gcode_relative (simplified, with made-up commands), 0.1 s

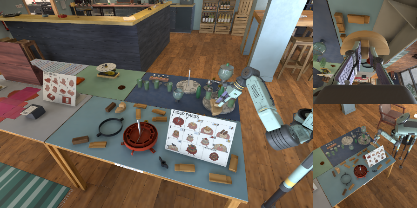R 593 281 290, 31 35 -88, -79 61 -4, 17. Base. Camera 41 1014 952, 70 -35 -62, -47 -88 -4

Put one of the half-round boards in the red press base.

G91 G1 X-4.3 Y19.6 Z12.4 A0.0 B-0.6 C3.5 S0.3
